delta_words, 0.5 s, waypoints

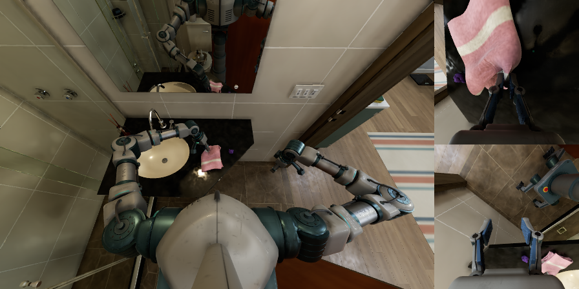R 333 780 273, 0 100 0, -73 0 -69, 58. L -71 856 423, 31 94 -11, -89 33 32, 9. Base. Head 0 62. Camera 1771, 0 88 47, 100 0 0

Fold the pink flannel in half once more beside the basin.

R right 0 tipaway 0 L left 8 up 4 away 5 tipnear 1 ccw 7 tipright 7 close 4 E500500
